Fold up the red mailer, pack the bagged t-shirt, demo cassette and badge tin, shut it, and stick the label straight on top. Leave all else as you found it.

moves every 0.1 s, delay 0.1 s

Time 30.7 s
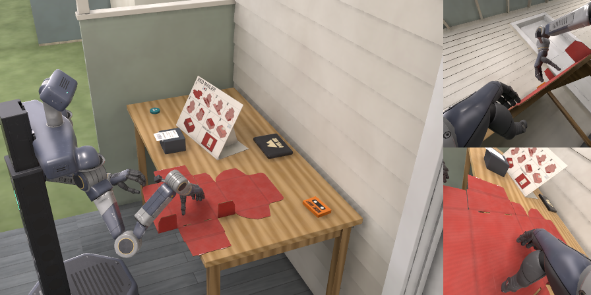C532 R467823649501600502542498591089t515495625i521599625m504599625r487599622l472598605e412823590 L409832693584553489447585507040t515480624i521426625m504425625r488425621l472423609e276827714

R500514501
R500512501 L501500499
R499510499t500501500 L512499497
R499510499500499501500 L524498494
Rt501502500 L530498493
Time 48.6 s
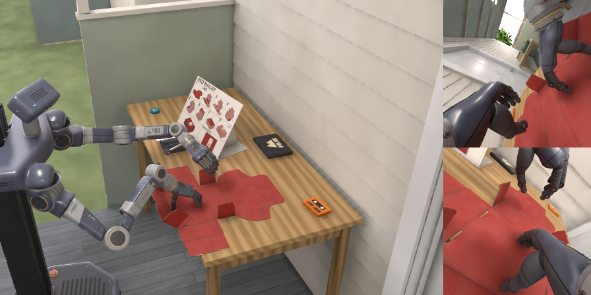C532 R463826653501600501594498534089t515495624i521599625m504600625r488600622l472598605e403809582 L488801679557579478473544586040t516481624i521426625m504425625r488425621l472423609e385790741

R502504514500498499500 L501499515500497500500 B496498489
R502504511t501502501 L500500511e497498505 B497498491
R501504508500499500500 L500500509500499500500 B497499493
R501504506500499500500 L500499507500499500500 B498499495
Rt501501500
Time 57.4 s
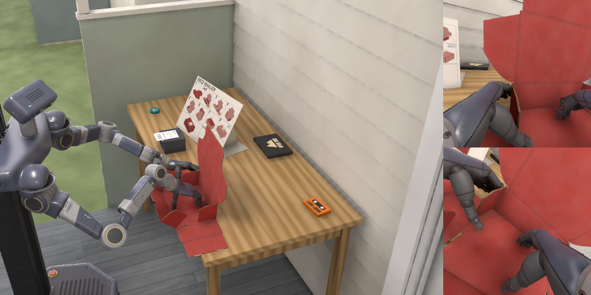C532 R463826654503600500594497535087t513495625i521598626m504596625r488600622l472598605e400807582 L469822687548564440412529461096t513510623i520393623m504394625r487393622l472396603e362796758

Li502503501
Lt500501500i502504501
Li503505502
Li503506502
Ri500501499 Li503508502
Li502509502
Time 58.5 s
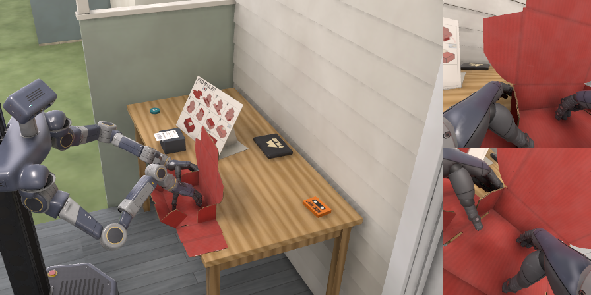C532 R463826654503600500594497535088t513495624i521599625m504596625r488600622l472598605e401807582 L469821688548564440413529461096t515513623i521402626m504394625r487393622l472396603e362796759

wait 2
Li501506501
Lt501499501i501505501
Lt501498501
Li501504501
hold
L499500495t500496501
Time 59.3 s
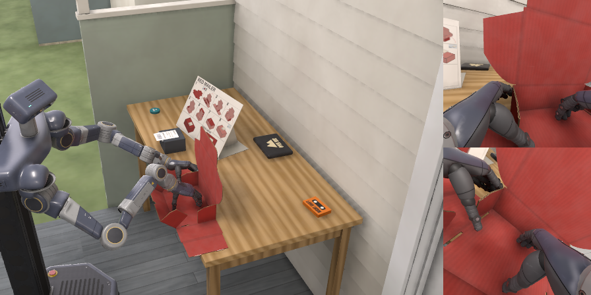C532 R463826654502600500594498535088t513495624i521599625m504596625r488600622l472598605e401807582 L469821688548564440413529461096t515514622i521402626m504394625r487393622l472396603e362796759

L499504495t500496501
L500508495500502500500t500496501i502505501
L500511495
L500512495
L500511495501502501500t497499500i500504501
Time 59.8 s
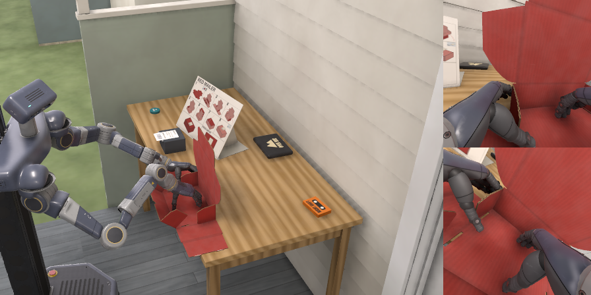C532 R463826654502600500594498535087t513495624i521599625m503597625r488600622l472598605e401807582 L469823687548563439412529462096t519511623i522403626m504394625r487393622l472396603e361798758

Lt494499500
Rm501502500 L501508495501500500500t491501499i499504501
Lt490501499
Lt489500498
Lt488499499i499504501
Lt488497500
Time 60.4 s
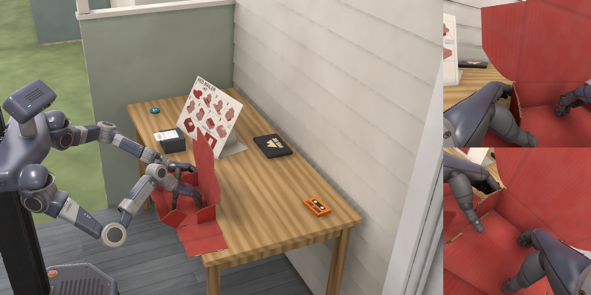C532 R463826654502600500594498535088t513495624i521599625m504597625r488600622l472598605e401807583 L469824687546564438412528463096t521510623i521402626m504394625r487393622l472396603e362797758

Lt486496500
Lt485496500
Lt484496499
Lt486497499i501504501
Lt485496499
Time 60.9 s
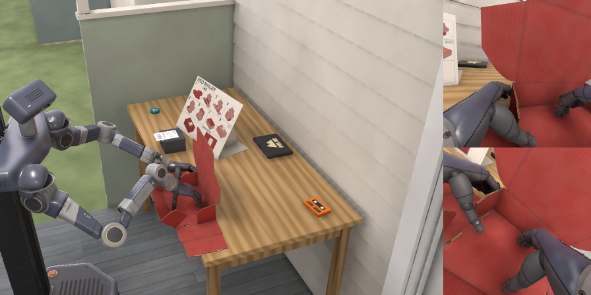C532 R463826654502600500594498535088t513495625i521599625m504597625r488600622l472598605e401807583 L469824687546564438411527463096t520510623i520401626m504394625r487393622l472396603e362797758

hold
hold
Lt486497499
Lt487497499
Lt489498499i501504501
Lt490498499
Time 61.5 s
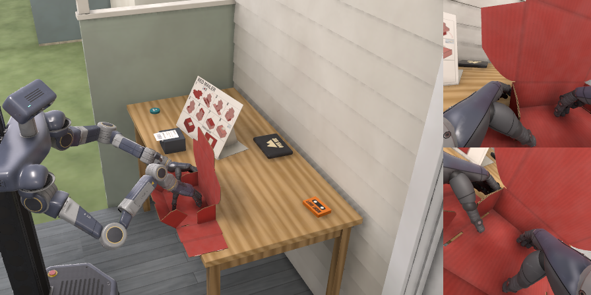C532 R463826654502600500594498535088t513495625i521599625m504597625r488600622l472598605e401807583 L469824687546563438412527462096t520509623i520400626m504394625r487393622l472396603e362797758

Lt491498499
Lt492498499
R498504499m500502500 Lt492498500i501506501
R498489499t502497500i500503500m500505500r500503500l500503498
R501473496503501500500t501494499i500506500m500507501r500506500l499505497e506489497 Li501505501
R507463487509506500500t500494498i500506499m500507500r500507499l499506497e504489491 Lt491498500i501506502
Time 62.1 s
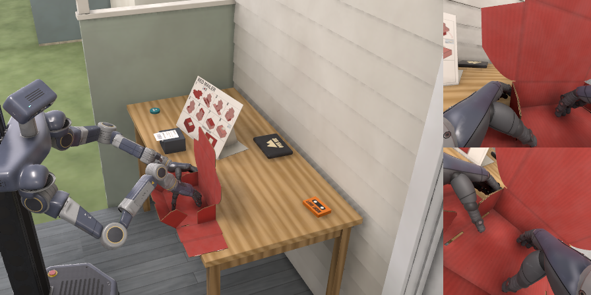C532 R463825654501600500594499535090t515494625i521600625m504600625r487600622l473598605e401806583 L469824687546564438412528462096t522510623i521402626m504394625r487393622l472396603e362797758

R511463475515510500500t500496499e498497485
R510466467520513501500e492505479
R503468463522515502500 Li500507501
R492471461522515502500
R480476460522515502500
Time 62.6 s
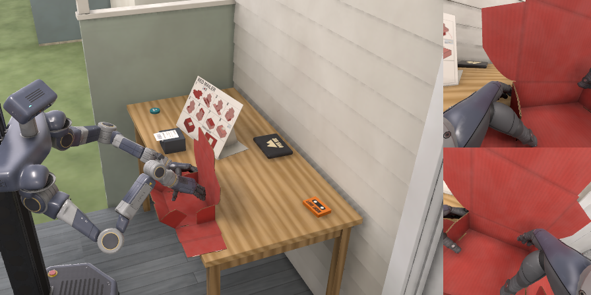C532 R467807644503597525598493517096t515488623i521604625m504606625r487607621l472604602e399806574 L469824687546564438412528463096t522510623i522400626m504394625r487393622l472396603e362797758

R469484460522515502500 Li499505501
R462493461522515502500 Li499506502
R460504464522515502500
R462514468522515502500 Li500506501
R468522472522515502500
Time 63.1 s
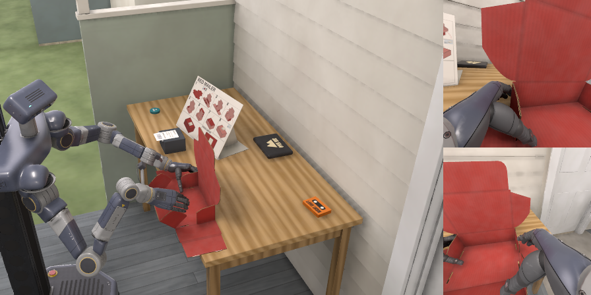C532 R450798622515576564598496482096t515488623i521604625m504606625r487607621l472604602e379824567 L469824687546564438412528463096t522510623i521400626m504394625r487393622l472396603e362797758

R476527475522514502500
R485531478522514502500
R493534481522515502500
R499535483522515502500 Li500506501
R504536483521515502500
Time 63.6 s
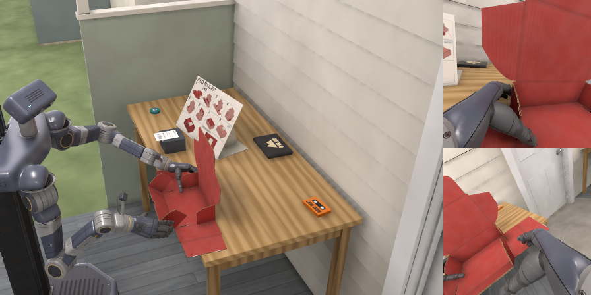C532 R440811609535544583589512456096t515488623i521604625m504606625r487607621l472604602e343842586 L469824687546564438411528463096t522510623i521403626m504394625r487393622l472396603e362797758

R508537484522515502500 Li500505501
R512537485522515502500
R516537487522515502500 Li500505501
R514531489519513502500
R507517494510507501500
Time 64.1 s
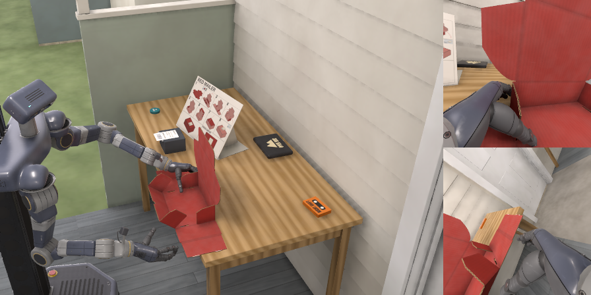C532 R445828602556513582575534443096t515488623i521604625m504606625r487607621l472604602e327842602 L469824687546564438411528463096t522510623i521403626m504394625r487393622l472396603e362797758

hold
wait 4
R500500499
hold
R500501499
hold
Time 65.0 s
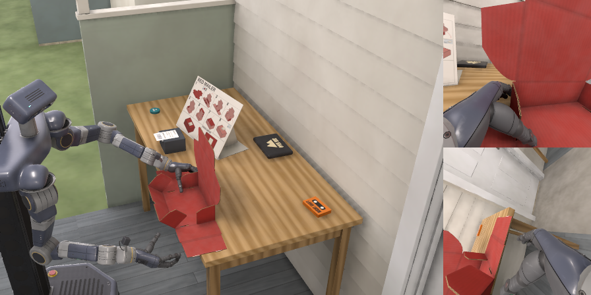C532 R448834599563504578569543442096t515488623i521604625m504606625r487607621l472604602e326842603 L469824687546564438411528463096t522510623i521403626m504394625r487393622l472396603e362797758

R500500499
hold
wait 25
R502499508500501500500
R503498517
R503498520
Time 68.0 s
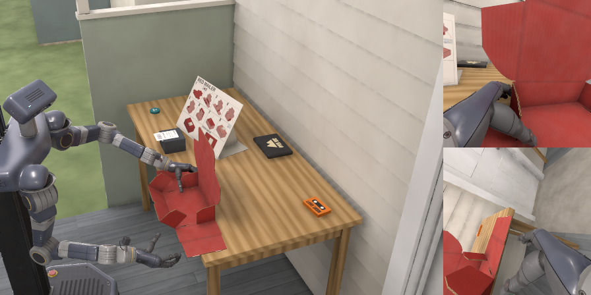C532 R449834601563504577569542441096t515488623i521604625m504606625r487607621l472604602e326842603 L469824687546564438411528463096t522510623i521403626m504394625r487393622l472396603e362797758

R504499519 Lt491498500
R504498519500501500500
R504497518
R504489511497499499500
R504481503493498496500
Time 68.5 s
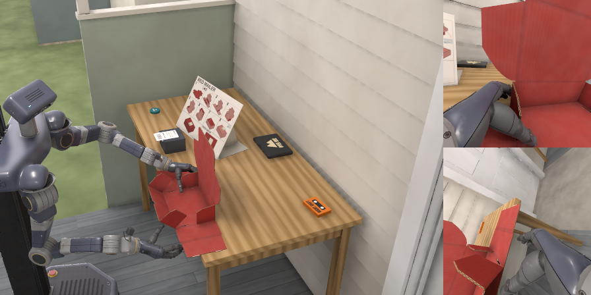C532 R451833612564504577568542440096t515488623i521604625m504606625r487607621l472604602e325842602 L469824687546564438411528463096t522510623i521403626m504394625r487393622l472396603e362797758

R503477498487496492500
R503477497482495489500
R504478497480495487500
R504480497481496486500i501502499 Lt490498499
R504482496483497485500
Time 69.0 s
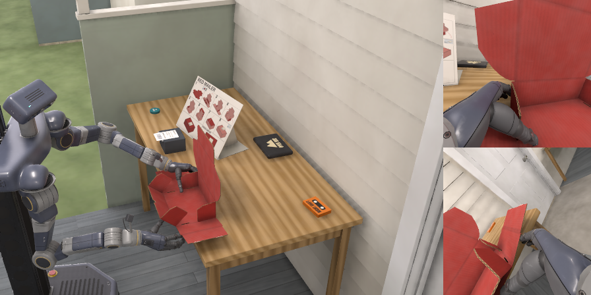C532 R453822612560515579577515438096t515488623i520604625m504606625r487607621l472604602e330843597 L469824687546564438412528462096t525509623i520403626m504394625r487393622l472396603e362797758

R503483495486498484500i502503499
R503484495487498484500i502505498 Lt487499500
R503485494488499486500
R502491496493500491500i502505498 Li502505501
R500497498i502506498
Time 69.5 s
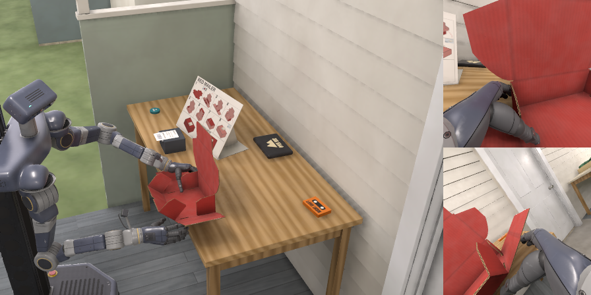C532 R455814610561520576579479442096t515488623i520603625m504606625r487607621l472604602e332843596 L469824686546563438412527462096t529509623i520404626m504394625r487393622l472396603e362798758

Lt486499500
Ri502506498
R499500500499499500500
hold
Ri501500500
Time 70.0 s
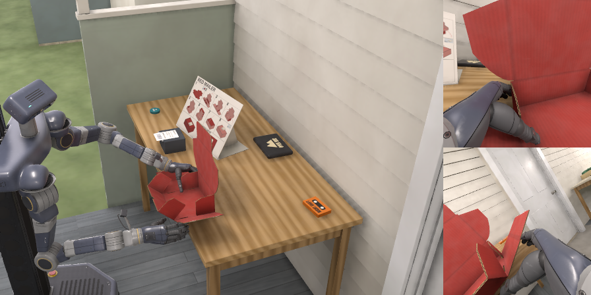C532 R455813609563519576577472443096t515488623i521609623m504606625r487607621l472604602e332843596 L469824686546563438411527462095t529509623i521404626m504394625r487393622l472396603e362797758

Ri501499500
Lt486499500
Ri501499501
Ri501499501
hold
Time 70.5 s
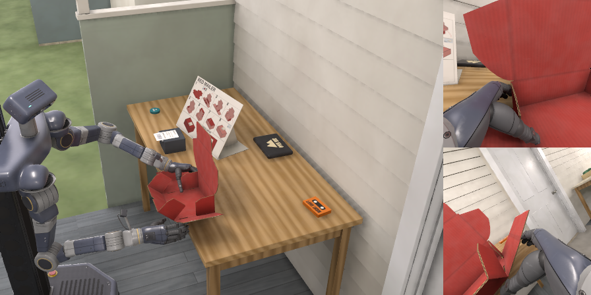C532 R455813609562520576578472444096t515488623i521608623m504606625r487607621l472604602e333843596 L469824686546564438411527462095t529509623i521404626m504394625r487393622l472396603e362797758

Ri501498501 Lt487499500
Li500504501
Ri501498501
hold
hold
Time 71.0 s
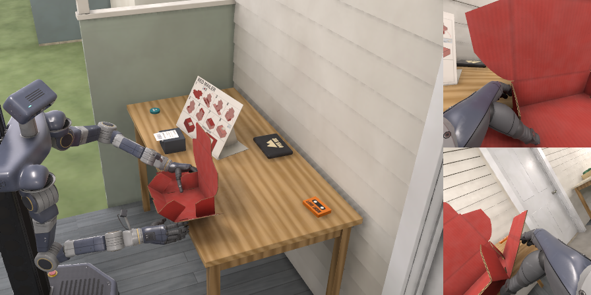C532 R455813609562520576578472444096t515488623i521606624m504606625r487607621l472604602e333843596 L469824686546564438411527463095t528509623i521404626m504394625r487393622l472396603e362797758

hold
Ri500499500
Lt488498500i499504501
Lt489498500
Lt490498500
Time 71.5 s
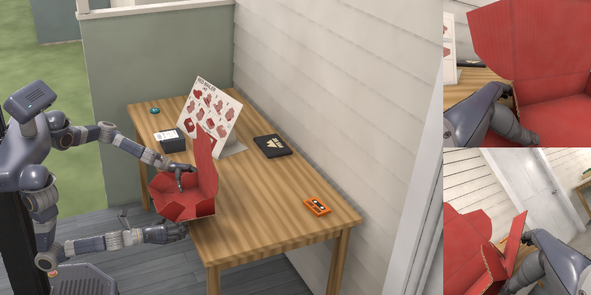C532 R455813609562520576578472444096t515488623i521605624m504606625r487607621l472604602e333843596 L469824686545564438411527463096t528510623i521404627m504394625r487393622l472396603e362797758

hold
Lt489498500i500503500
Ri502499500 Lt488498500
Li501502501
Lt487498501i501504501
Ri501499501 Lt486498501i501504501
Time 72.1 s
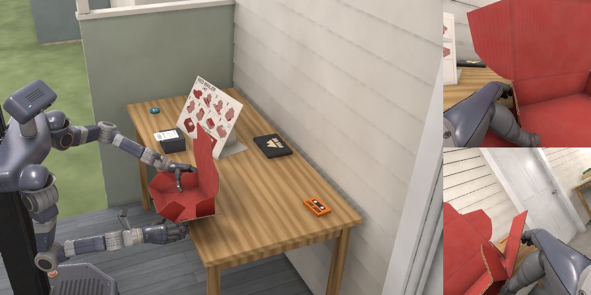C532 R455813609562520576578472444096t515488623i521605624m504606625r487607621l472604602e333843596 L469824686545564438411527463096t528510621i520403626m504394625r487393622l472396603e362797758

Ri501497501 Li501503500
Ri501495501 Lt485497501
Ri501495501 Lt484497501i500502501
Ri501495501 Li500501501
Ri501494502 Lt483497501i500503501
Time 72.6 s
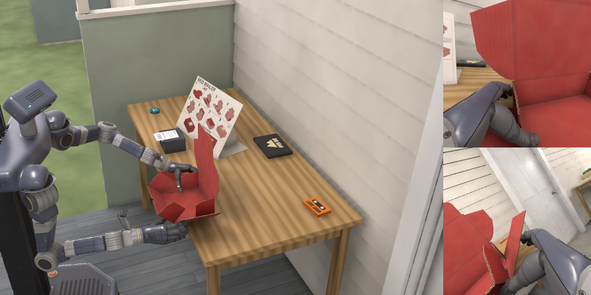C532 R455813609562520576578472444096t515488623i521601625m504606625r487607621l472604602e333843596 L469824686545564438411527463096t527510622i521403626m504394625r487393622l472396603e362797758

Ri501493502 Li500504500
Rt501500500i501493502 Lt482497500i500503500
Lt481497500i501501500
Ri500496501 Lt481497500
Lt480497500
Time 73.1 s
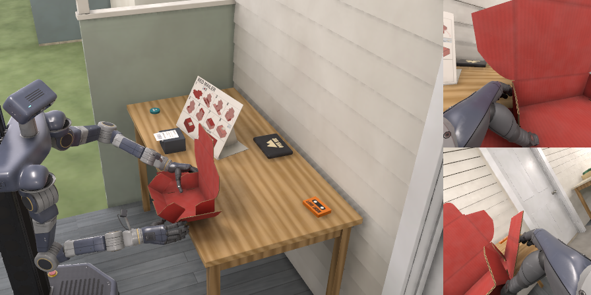C532 R455813609562520576578472444096t514487623i521597626m504606625r487607621l472604602e333843596 L469824686545564438411527463096t526510623i520403626m504394625r487393622l472396603e362797758

Rt502501500 Li501503501
hold
Rt503501500 Lt479497499
Rt503501501
hold
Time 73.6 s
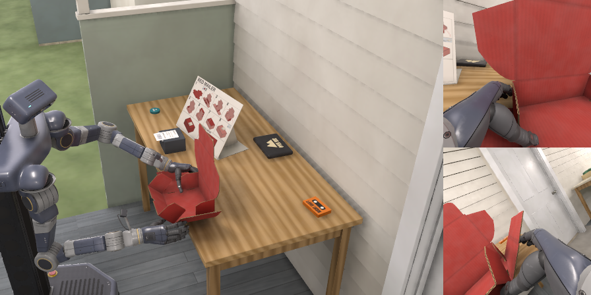C532 R455813609562520576578472444096t514487622i521597626m504606625r487607621l472604602e333843596 L469824686545564437411526463096t525510623i521403626m504394625r487393622l472396603e362797758

R500499501i501498500 Lt477496499
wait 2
Ri500497501 Lt480496499i501503500
Ri500496501
Ri500497501
Ri501498500 Lt481496500i501504501
Lt479496500i501505502
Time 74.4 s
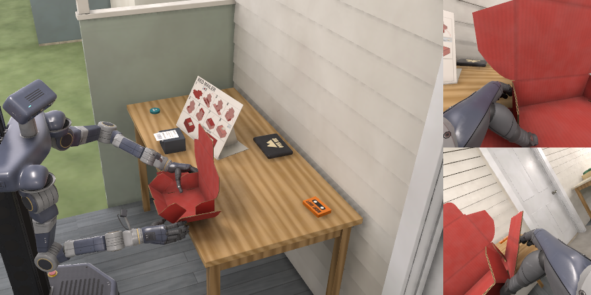C532 R455813609562520576578472444096t515488623i520596626m504606625r487607621l472604602e333843595 L469824686545563437411526462096t525509623i520404626m504394625r487393622l472396603e362797758

Ri501499500 Lt480496500
Lt479496500i501503501
Lt479496499i501503500
Ri501498501 Lt478496499i501502500
hold
Ri501497501 Lt477496499i501502501
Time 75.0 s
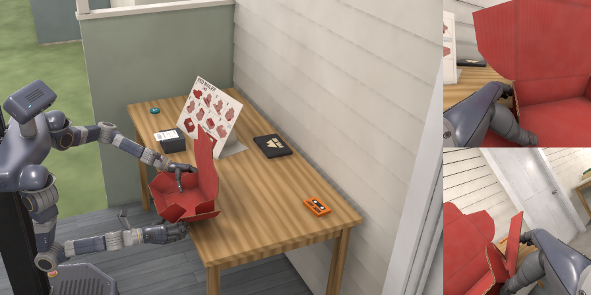C532 R455813609562520576578472444096t515488623i520597626m504606625r487607621l472604602e333843595 L469824686545563437411526462096t525509623i520404626m504394625r487393622l472396603e362797758

hold
Ri501498500 Li502502500
Ri501499500
Ri501500500 Li502502500
Ri501500500 Lt478497498
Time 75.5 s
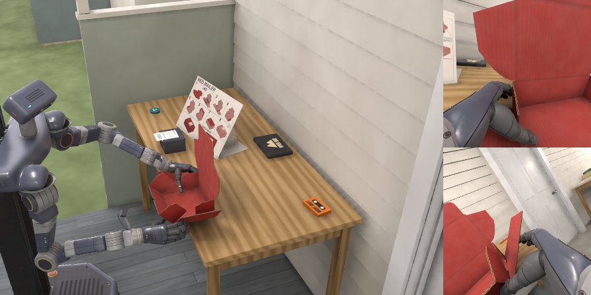C532 R455813609562520576578472444096t515488623i521596626m504606625r487607621l472604602e333843595 L469824686545563437411526462095t524509624i521404626m504394625r487393622l472396603e362797758

Ri501500500
Lt477497498i501502501
Lt481498498i501503501
Rt503500500 Lt482498498i501504501
Lt483498498i501505501
Lt483498499
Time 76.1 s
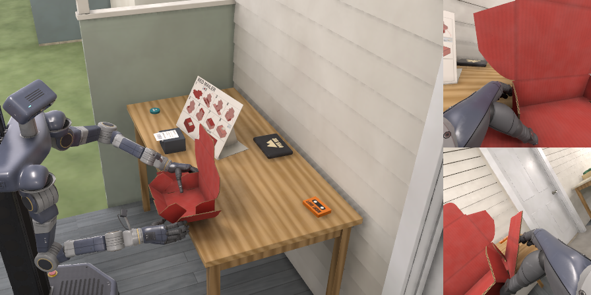C532 R455813609562520576578472444096t515488623i521597626m504606625r487607621l472604602e333843595 L469824686546563438411526462096t525509624i521402626m504394625r487393622l472396603e362797758

Lt484498499i501505501
Rt502501500i500501500 Lt486499499i500506501
Lt487499499
Rt501501500 Li500505501
Rt501502500i500499500
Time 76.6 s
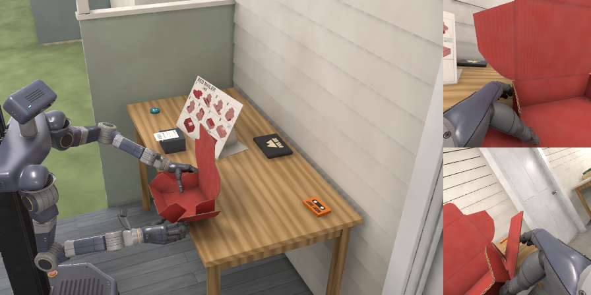C532 R455813609562520576578472444096t516488623i521598626m504606625r487607621l472604602e333843595 L469824686546564438411527462095t527509623i521404626m504394625r487393622l472396603e362798758

Ri500499500
Rt501503500
Ri501500500
Rt503503501
Rt502502501i501499500
Rt501503501
hold
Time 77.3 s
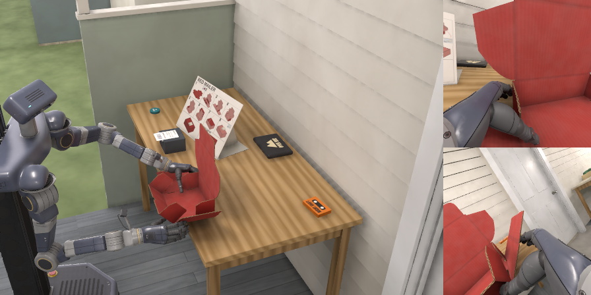C532 R455813609562520576578472444096t517489623i521598626m504606625r487607621l472604602e333843595 L469824686546564438412527462096t527509623i521404626m504394625r487393622l472396603e362798758

Ri501497501
Rt500503500
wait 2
Rt500501500
R499501501501500500500t500508503i500495500m500493500r500492500l501495503
R497503502504501501500t500507502i500498499m500488500r500487500l501491505
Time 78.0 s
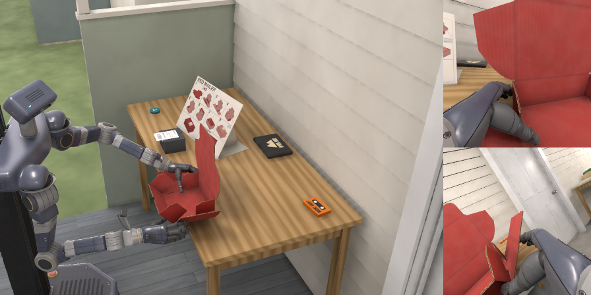C532 R455813609562520576578472444096t515491622i521597626m504606625r487607621l472604602e333843595 L469824686546564438412527462095t527509623i521404626m504394625r487393622l472396603e362798758

R495505502506501502500m500488500r500487500l501491504
R495505503507500502500t500502500i501497499m500495500r500494500l500497501
R496505503506500501500t501505501i501498500r500496500l500496502
R497504503t501508501i500496501
R499501504498501500500t501510501i500494501m500498500r500496500l500496502
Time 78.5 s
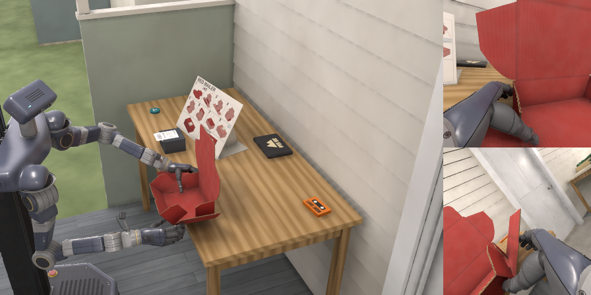C532 R453815610562514577578480440083t514497624i521596625m504594625r488593621l472595607e329843598 L469824686546564438411528463095t526509623i521404626m504394625r487393622l472396603e362798758

R503498505494501498500
R506495505490500497500l500498501 Li500504501
R506494504489500497500t501505500i501495500m500498500r500498500l500498501
R505493504489500496500t501505500m500498500r500498500
R504491505488500496500t501505500i501496500m500497500r500497500l500498500 Li500505501
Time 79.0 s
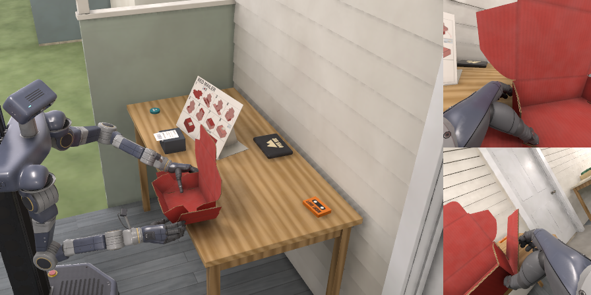C532 R455814612563521575577471443073t514504625i520591625m504592625r488589621l472590609e331843596 L469824686546564438412528462095t526509623i520404626m504394625r487393622l472396603e362798758

R504489505487500496500t501506500i501496500m500497500r500497500l500498500
R504489504487500496500l500498500
R503491504490500496500
R502495503495501497500l499503499 Li502505501
Rt501503500
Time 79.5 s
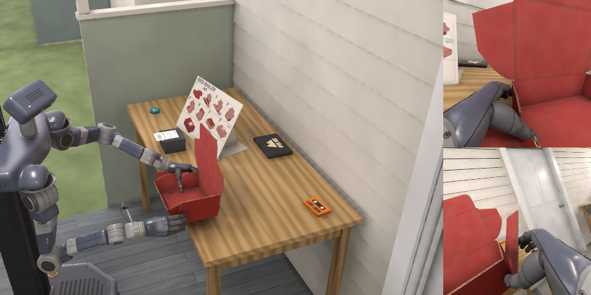C532 R457810613564533569575455452066t514507625i520587625m504589625r488585621l473583611e336843593 L469824686547563438412528462095t527509623i519403626m504394625r487393622l472396603e362798758

Rt501501500i501500500 Li502506501
R500499500t501499500i501501500m500501500
Li502505501
Rt501499500i501502500
Rt501499500 Li502504501
